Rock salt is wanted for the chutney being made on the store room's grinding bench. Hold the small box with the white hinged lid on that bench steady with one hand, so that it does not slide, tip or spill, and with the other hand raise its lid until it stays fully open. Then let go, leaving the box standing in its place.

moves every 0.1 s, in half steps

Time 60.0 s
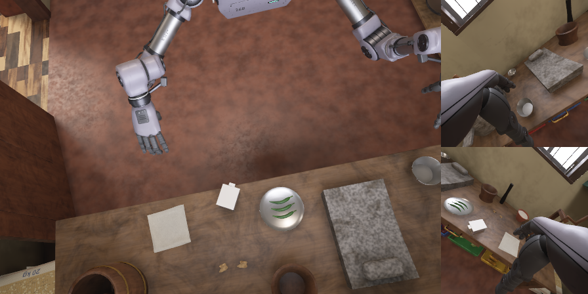C569 R421727347500600500517500401096t515488623i526605624m505606625r484606622l460602603e394744415 L630728358500600500483500599096t515512623i526395624m505394625r484394622l460398603e607742429

hold
B500500495
B500500483
B500500466
B500500450
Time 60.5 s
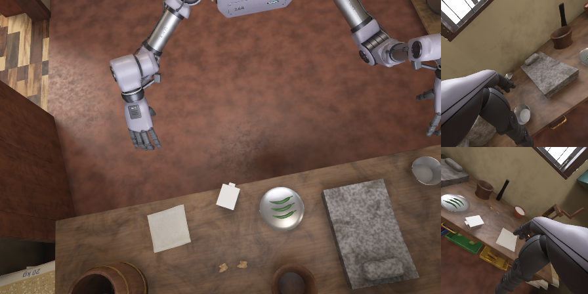C569 R412728353500600500510500401096t515488623i526605624m505606625r484606622l460602603e390744420 L622728350500600500490500599096t515512623i526395624m505394625r484394622l460398603e604742424

B500500438
B500500432
B500500430
B500500434
B500500444
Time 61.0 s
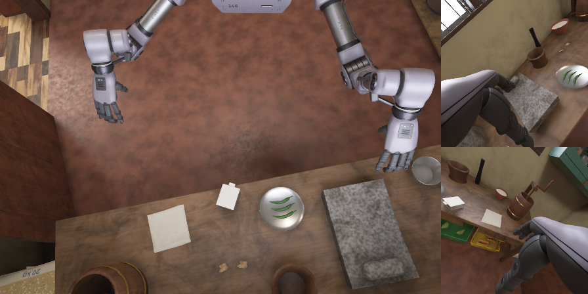C569 R382727378500600500486500401096t515488623i526605624m505606625r484606622l460602603e377744448 L585728325500600500514500599096t515512623i526395624m505394625r484394622l460398603e586742400

B500500456
B500500472
hold
hold
Lt503499500i500497499m500501500r500501500l500501500 B500500500
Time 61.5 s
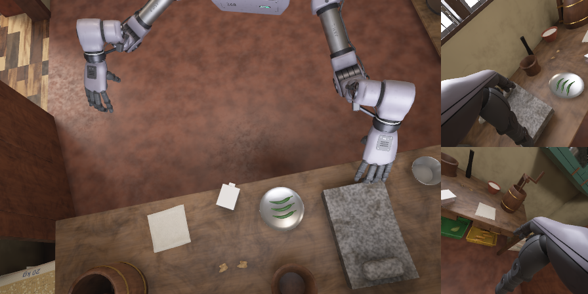C569 R375728386500600500479500402096t515488623i526605624m505606625r484606622l460602603e375744459 L574728319500600500520500598096t515512623i526394624m505394625r484394622l460398603e578742393

Lt503487502i501491496m500515501r501510501l502511505
Lt501476502m500518501r502518503l503514506
Lt500460501i501492496m500514502r502518502l503514505
Lt500460497i501493496m500517498r502517500l503515504
Lt504459489i501493496m500517497r502517499l503515503
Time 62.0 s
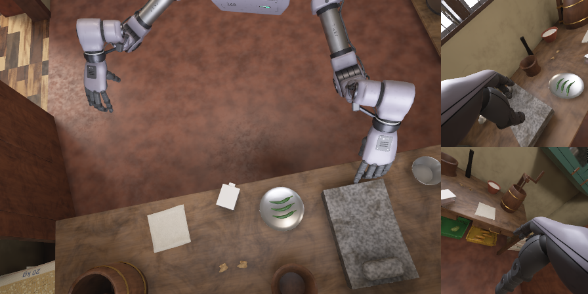C569 R375728386500600500479500402096t515488623i526605624m505606625r484606622l460602603e375744460 L574728319500600500521500598049t517467624i527387621m505419626r486418624l465419611e578742393

Lt506462482i501493496m500517496r501517498l503515501
Lt506466478i501493496m500516495r501517497l503515500
Lt505474480i501493496m500515494r501516495l503515499
Lt503484487i501493496m500515493r501516494l503515498
Li501493496m500514492r501515493l503514497
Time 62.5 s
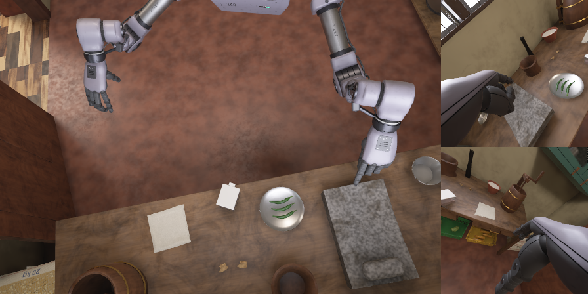C569 R375727387500600500479500402096t515488623i526605624m505606625r484606622l460602603e375744460 L573728319500600500521500598000t525423597i528380617m505444617r488445617l470443610e578742393

Li501493495m500513491r501514492l503514496
Lm500512490r501513491l503514495
Lm500511490r501512490l503513494
Rr500499500 Lm500510489r501511490l502510494
Rr502480500l502492504 Li500496497m500509488r501510489l501506495
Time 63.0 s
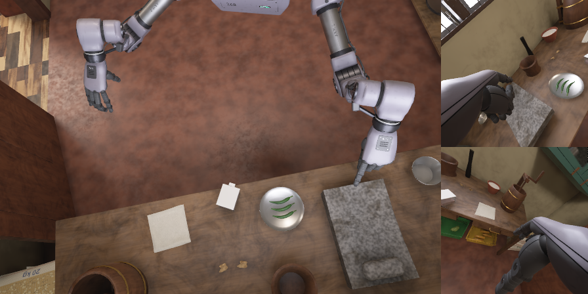C569 R375727387500600500479500402096t515488623i526605624m505606625r484605622l460602603e375744460 L573728319500600500521500598000t525421596i528377616m505463600r490465602l474463602e578742393

Rr504448487l508464505 Lm500508488r501509488l501504496
Rr505439457l512440485 Lm500506488r500508489l501503496
Rr503460448l510448457 Lm500503491r500505491l501503496
Rr500486464l504474455 Lm500501493r500502493l501503496
Rr500499484l500496475 Lm500499494r500500494l500503496
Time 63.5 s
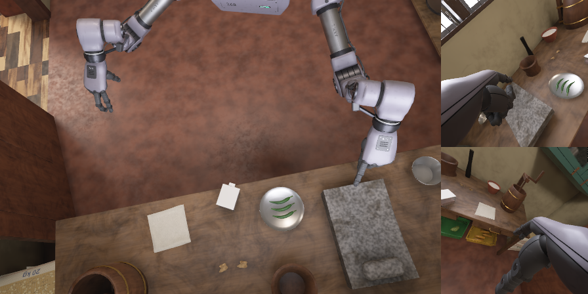C569 R375727387500600500479500402096t515488623i526605624m505606625r489540571l473536565e375744460 L573728319500600500521500598000t525421596i528377616m505470584r490475586l475469595e578742393

Rl500501491 Lm500499495r500499495l500502496
Rt499494498i501509496m500510498l500500497 Lm500498495r500499495l500502496
Rt499492497m500514497 Lm500498495r500499495l500501496
Ri501508496m500512497 Lm500498495r500499495l500501496
Ri501508496m500508498 Lm500498496r500499495l500501496
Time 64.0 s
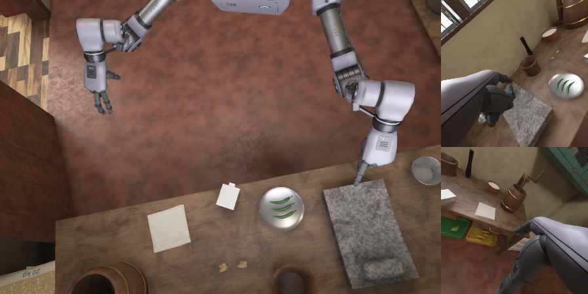C569 R375727387500600500479500402096t514480620i527612622m505620622r489540567l473537561e375744460 L573728319500600500521500598000t525421596i528377616m505467576r490473578l475471588e578742393

Lm500498495r500498495l500501496
Ri501507496 Lm500498496r500498496l500501495
Ri501508496 Lr500498496l500501495
Ri501507496 Lr500498496l500501495
Ri501507496 Lr500497496l500500495
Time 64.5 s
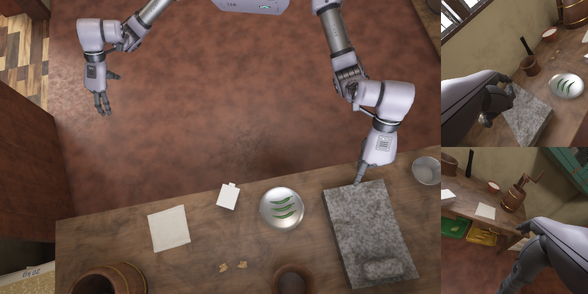C569 R375727387500600500479500402096t514480620i528621617m505623622r489540567l473537561e375744460 L573728319500600500521500598000t526421596i528377616m505465573r490470570l476473580e578742393

Lr500497496l500500496
Ll500500496
Ll500500496
Ll500500496
R503502497499500498500 L496502501l500499496
R519518482497500493500 L478518509503498507500l500499496
R537536467495502487500 L457538516506498515500l500499496
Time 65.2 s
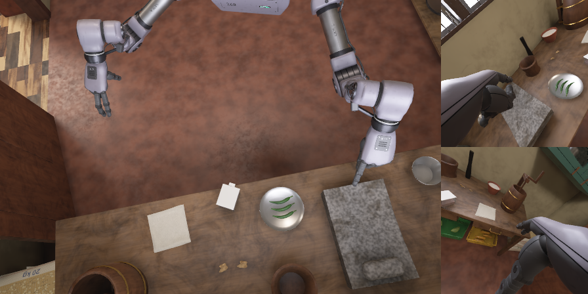C569 R376729385502600499479500402096t514480620i528624615m505623622r489540567l473537561e376745459 L572729320498600501520500598000t526421596i528377615m505465573r489467567l475472571e578743394

R552552452495504482500 L438554524508496521500l500499496
R560558445495504481500 L431558526509496524500l500498496
R565560439494502479500 L423562529511496528500l500498496
R565558439491502478500 L423560529511496528500l500498497
R565560439493504477500 L422560530513496527500l500498497
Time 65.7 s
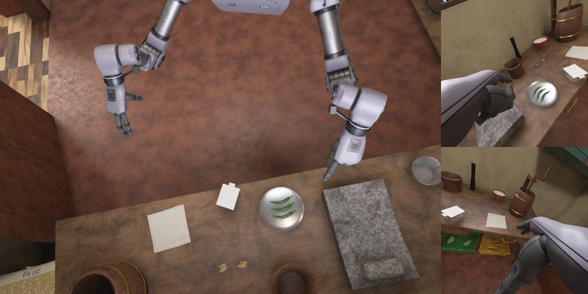C569 R392743370521598494476499403096t514480620i528624615m505623622r489540567l473537561e397760447 L552745327476597508517496598000t526421596i528377615m505465573r489467567l475470565e574756402

R565560439493504477500 L421558528511496528500
R566556436491504478500 L423556527511496528500
R566556436491504476500 L421554528511496530500l500500499
R564556437493504475500 L423552527511494530500
R563554435493504477500 L423552527511494528500
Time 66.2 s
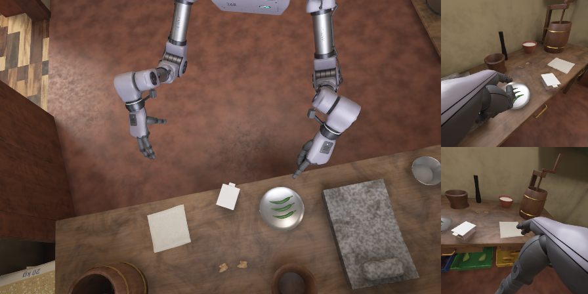C569 R411758354541590487473499404096t514480620i528624615m505623622r489540567l473537561e418769441 L530759334452586516515490598000t526421596i528377615m505465573r489467567l474469562e565769412

R564554433491504476500 L420552526511496530500
R564554431491504476500 L420550526511496530500
R562554433491506476500 L422548525511494530500
R562550432490506474500 L424546525511494530500
R561552430492504473500 L424544525512494532500
